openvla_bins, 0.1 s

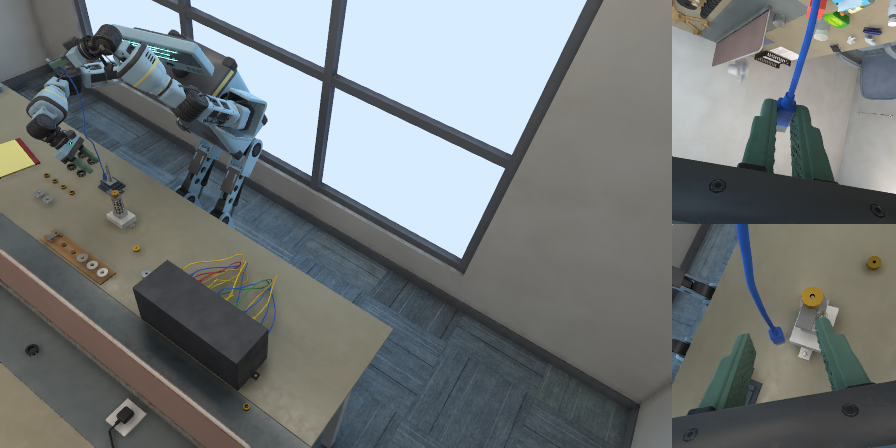R -911 -221 1875, 59 58 56, -6 73 -68, 50. L -876 -503 1569, -92 23 33, -6 72 -69, 13. Base. Camera 1568, 12 -68 -72

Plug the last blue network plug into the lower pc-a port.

128 128 128 128 128 128 115 128 128 128 128 128 128 0 128 131 128
